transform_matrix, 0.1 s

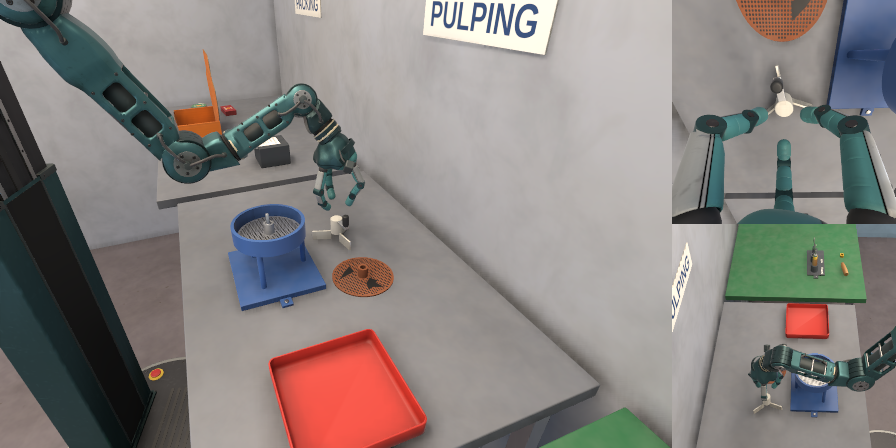R 547 111 113, 0 0 -100, -97 25 0, 45, tips 0 -31 152, 27 15 152, -27 16 152. Camera 501 -715 548, 5 85 -52, 100 -7 -2
matrix: -0.254 -0.967 0.002 0.547 -0.967 0.254 0.002 0.111 -0.002 -0.001 -1.000 0.113; gripper: 0.045; thumb: 0.000 -0.031 0.152; index: 0.027 0.015 0.152; middle: -0.027 0.016 0.152

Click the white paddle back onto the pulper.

matrix: -0.254 -0.967 0.003 0.547 -0.967 0.254 0.002 0.111 -0.003 -0.002 -1.000 0.110; thumb: 0.000 -0.030 0.152; index: 0.026 0.016 0.152; middle: -0.027 0.015 0.152
